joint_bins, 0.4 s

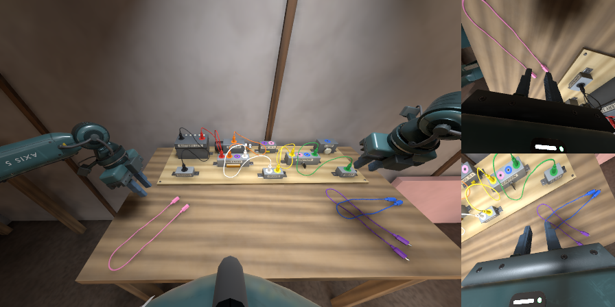R joints 94 83 -83 122 -104 84 -126, 436 -382 215, 42 -10 -90, -26 -97 -1, 26. L joints 84 67 -87 106 -80 77 -51, 435 275 117, 0 -29 -96, 100 3 -1, 26. Torso joints 389. Base. Head 0 38. Camera 116 0 510, 79 0 -62, 0 -100 0

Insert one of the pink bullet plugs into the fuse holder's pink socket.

128 128 128 128 128 128 128 61 112 139 129 142 125 83 173 61 128 128 128 128 128 128
